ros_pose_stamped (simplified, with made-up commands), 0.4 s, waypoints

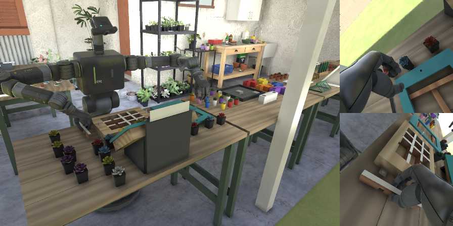R 316 -231 33, 0 0 -100, 0 100 0, 9, tips 15 34 124, 24 57 126, 6 58 125, -9 40 63, -21 39 57. L 551 418 164, 0 0 -100, -100 0 0, 25, tips 15 -27 124, 24 -66 125, 7 -67 125, -10 -40 66, -22 -39 60. Base. Camera 1442 -512 627, -72 56 -41, 61 80 3
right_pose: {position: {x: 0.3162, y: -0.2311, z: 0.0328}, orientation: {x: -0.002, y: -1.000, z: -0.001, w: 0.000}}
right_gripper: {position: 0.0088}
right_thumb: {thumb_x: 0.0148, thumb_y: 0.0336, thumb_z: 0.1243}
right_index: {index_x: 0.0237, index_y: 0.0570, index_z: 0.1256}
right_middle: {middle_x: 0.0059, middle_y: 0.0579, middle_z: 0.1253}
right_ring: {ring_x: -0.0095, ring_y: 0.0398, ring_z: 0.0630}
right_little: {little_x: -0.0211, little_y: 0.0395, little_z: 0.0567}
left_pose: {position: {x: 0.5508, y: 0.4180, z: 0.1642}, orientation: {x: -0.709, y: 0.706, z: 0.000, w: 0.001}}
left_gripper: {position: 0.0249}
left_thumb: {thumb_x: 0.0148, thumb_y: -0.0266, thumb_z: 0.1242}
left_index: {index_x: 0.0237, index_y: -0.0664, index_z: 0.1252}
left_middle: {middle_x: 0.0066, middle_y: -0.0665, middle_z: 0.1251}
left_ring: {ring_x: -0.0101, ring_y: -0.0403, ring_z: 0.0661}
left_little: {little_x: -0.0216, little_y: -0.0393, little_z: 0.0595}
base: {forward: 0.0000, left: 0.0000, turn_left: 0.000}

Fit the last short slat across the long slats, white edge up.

right_pose: {position: {x: 0.3194, y: -0.2136, z: 0.1007}, orientation: {x: -0.001, y: -0.999, z: -0.036, w: 0.001}}
right_gripper: {position: 0.0000}
right_thumb: {thumb_x: 0.0173, thumb_y: 0.0532, thumb_z: 0.1174}
right_index: {index_x: 0.0216, index_y: 0.0467, index_z: 0.1216}
right_middle: {middle_x: 0.0055, middle_y: 0.0504, middle_z: 0.1217}
right_ring: {ring_x: -0.0095, ring_y: 0.0399, ring_z: 0.0592}
right_little: {little_x: -0.0206, little_y: 0.0398, little_z: 0.0534}
left_pose: {position: {x: 0.5503, y: 0.4180, z: 0.1646}, orientation: {x: -0.709, y: 0.706, z: 0.000, w: 0.001}}
left_gripper: {position: 0.0250}
left_thumb: {thumb_x: 0.0148, thumb_y: -0.0267, thumb_z: 0.1242}
left_index: {index_x: 0.0242, index_y: -0.0661, index_z: 0.1252}
left_middle: {middle_x: 0.0065, middle_y: -0.0661, middle_z: 0.1251}
left_ring: {ring_x: -0.0102, ring_y: -0.0404, ring_z: 0.0662}
left_little: {little_x: -0.0211, little_y: -0.0393, little_z: 0.0597}
base: {forward: 0.0001, left: -0.0002, turn_left: 0.000}
